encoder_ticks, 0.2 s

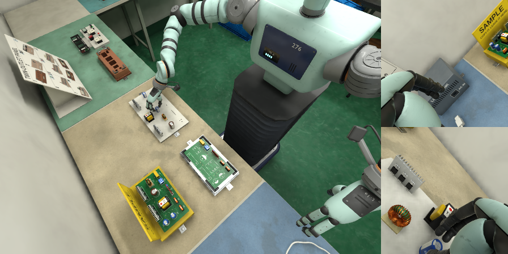R joints 34 71 -47 111 52 -63 75, 492 -314 48, 4 0 -100, 100 1 4, 20, tips 12 23 104, 18 55 106, 4 57 105. L joints 82 105 -57 121 113 -81 66, 442 346 346, 0 0 -100, -100 0 0, 81, tips 13 10 103, 18 -89 104, 3 -90 105. Torso joints 274. Base. Camera 645 225 767, -26 -41 -87, -78 62 -7
2436,2854,1518,3314,2644,1336,2901,20,12,23,104,18,55,106,4,57,105,2978,3237,1403,3427,3328,1126,2801,81,13,10,103,18,-89,104,3,-90,105,274,0,0,2048

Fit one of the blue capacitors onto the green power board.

2429,2845,1515,3306,2629,1344,2900,12,12,27,104,18,49,106,4,52,105,2978,3237,1403,3427,3328,1126,2801,81,13,10,103,18,-89,104,3,-90,105,274,0,0,2048
